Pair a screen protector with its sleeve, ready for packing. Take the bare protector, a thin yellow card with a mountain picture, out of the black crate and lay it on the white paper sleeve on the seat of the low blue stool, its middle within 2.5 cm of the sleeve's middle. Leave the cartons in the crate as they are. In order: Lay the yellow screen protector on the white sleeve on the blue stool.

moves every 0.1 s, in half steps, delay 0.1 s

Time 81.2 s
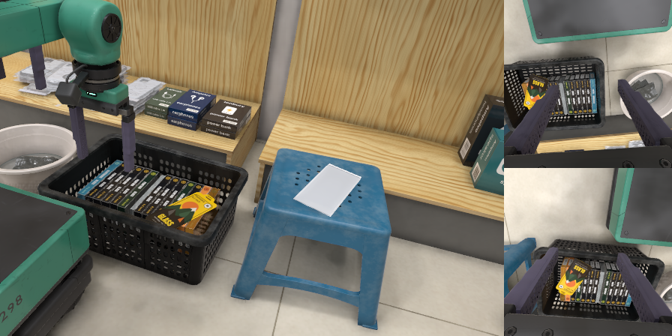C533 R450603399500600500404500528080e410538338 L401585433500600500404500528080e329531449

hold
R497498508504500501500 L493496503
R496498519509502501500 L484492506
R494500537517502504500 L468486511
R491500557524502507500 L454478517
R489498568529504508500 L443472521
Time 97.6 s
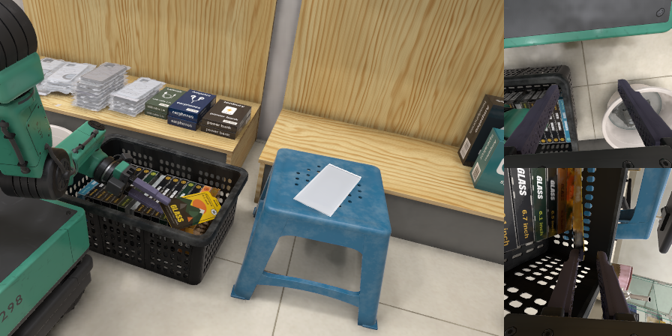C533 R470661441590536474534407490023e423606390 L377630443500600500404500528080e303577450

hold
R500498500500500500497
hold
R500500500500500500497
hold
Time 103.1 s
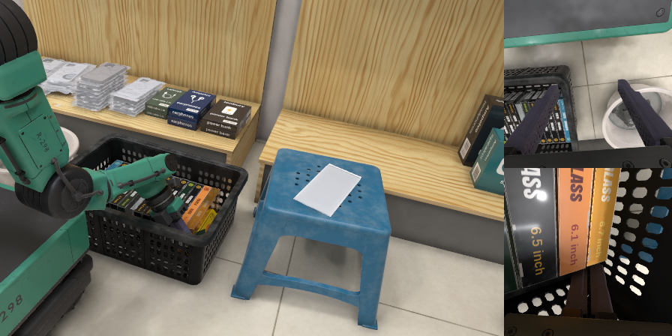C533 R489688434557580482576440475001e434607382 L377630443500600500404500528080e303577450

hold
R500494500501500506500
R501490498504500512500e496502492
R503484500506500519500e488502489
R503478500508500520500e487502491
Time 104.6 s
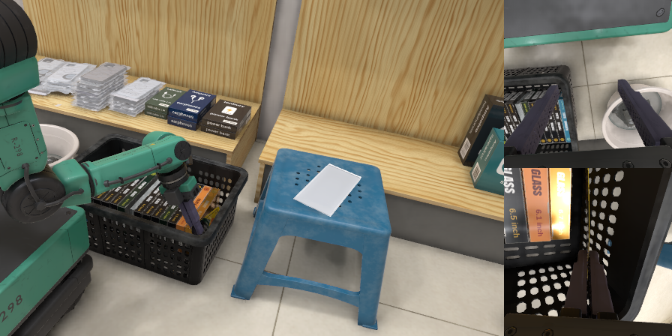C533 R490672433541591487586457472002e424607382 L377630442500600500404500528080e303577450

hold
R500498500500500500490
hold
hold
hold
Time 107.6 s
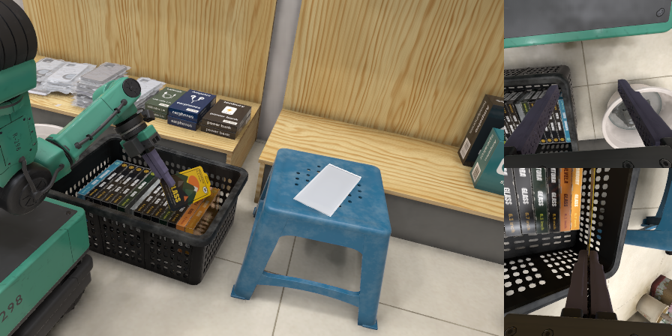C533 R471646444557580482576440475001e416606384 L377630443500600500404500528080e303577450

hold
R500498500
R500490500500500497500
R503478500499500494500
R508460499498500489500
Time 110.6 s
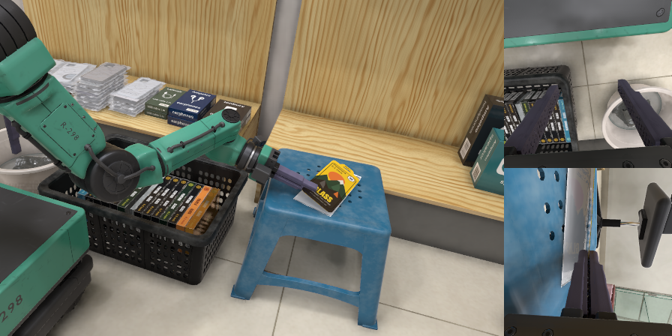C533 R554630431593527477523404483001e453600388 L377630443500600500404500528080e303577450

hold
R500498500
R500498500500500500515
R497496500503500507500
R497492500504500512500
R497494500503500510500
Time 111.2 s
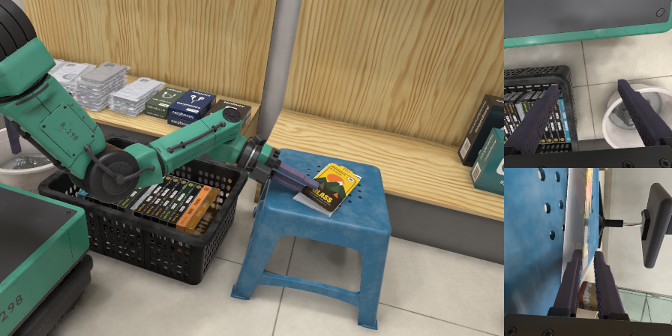C533 R554630431593530477527405482016e452600388 L377630442500600500404500528080e303577450

R499496502501500506500
R497498500503500507500
R496498502503500510500
R492500504504500512500
R490498508502500514500
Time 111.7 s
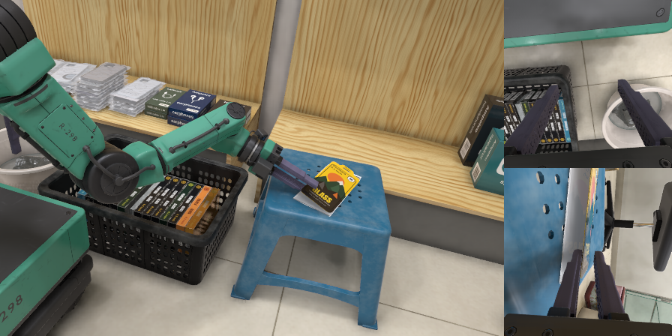C533 R553630432590538478534408480016e452600388 L377630442500600500404500528080e303577450

R487498508504500512500
R484498508503500510500
R482498512501500508500
R481498513501500506500
R479498512
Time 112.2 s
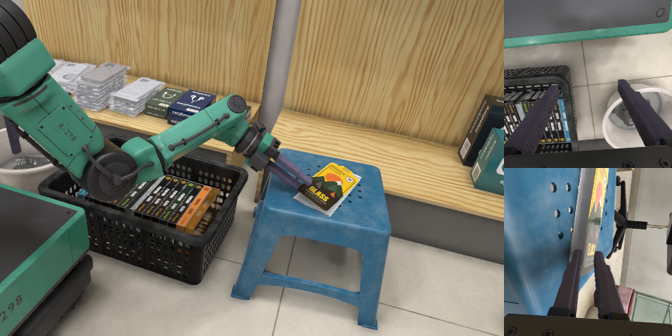C533 R549630434585548479544413478016e452600389 L377630442500600500404500528080e303577450

R483498510
hold
R497496500
hold
hold
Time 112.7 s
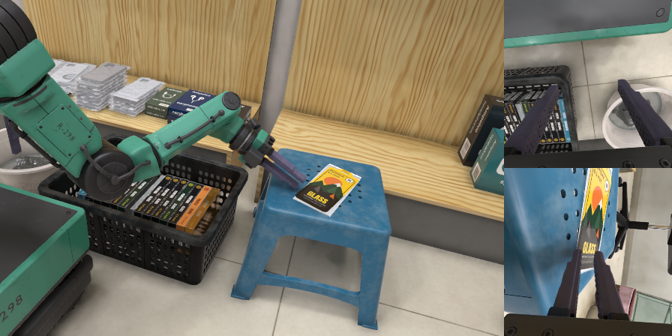C533 R547630436585548479544413478016e450600390 L377630442500600500404500528080e303577450

hold
R500498500
R494494501
R485488504
R474474506e493504493
R463458508
R460442508500500500540
R460432508500500500540
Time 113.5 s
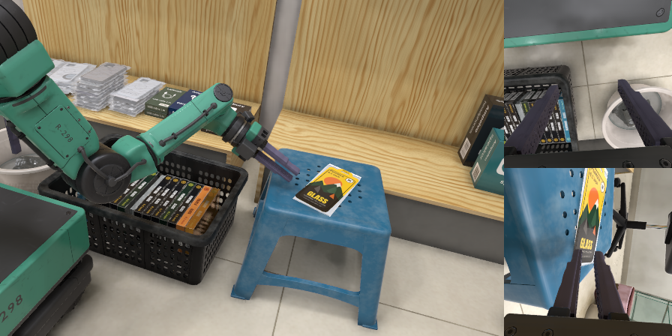C533 R541625438585548479544413478016e448601389 L377630443500600500404500528080e303577450

R464434509500500500540
R474446506500502500537
R484466501
R493486500
hold
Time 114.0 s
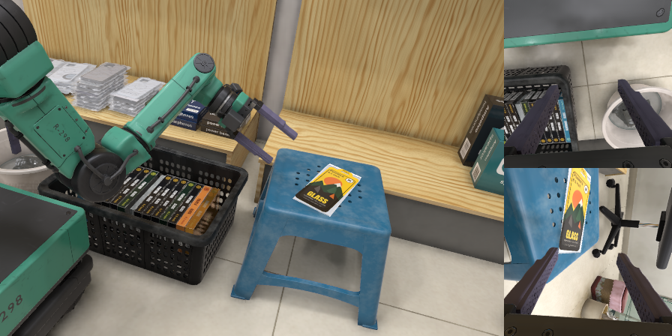C533 R533610439585548479544413478080e446602391 L377630442500600500404500528080e303577450

R500498500
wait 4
R500496500
hold
hold
hold
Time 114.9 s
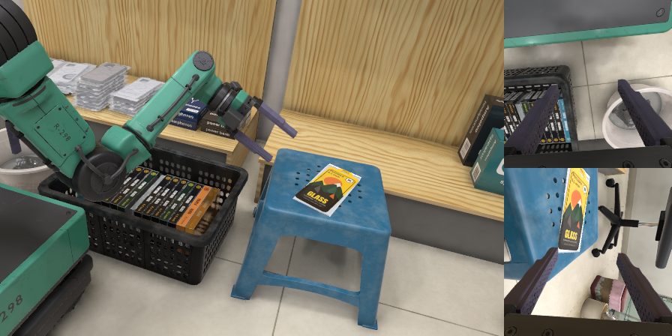C533 R533610440585548479544413478080e446602391 L377630443500600500404500528080e303577450

hold
hold
hold
hold
hold
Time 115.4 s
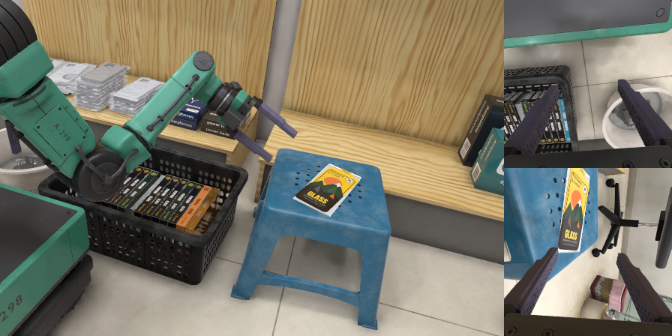C533 R533610440585548479544413478080e446602391 L377630443500600500404500528080e303577450

hold
hold
hold
hold
hold
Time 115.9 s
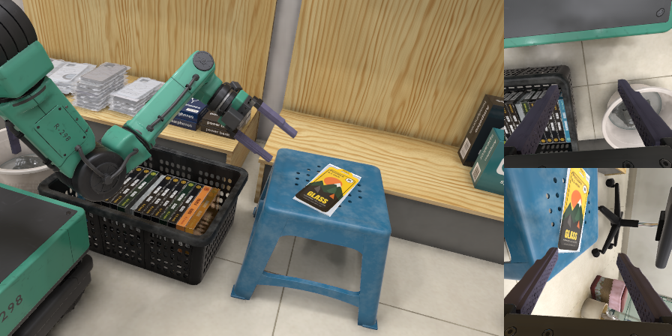C533 R533610440585548479544413478080e446602391 L377630443500600500404500528080e303577450

done
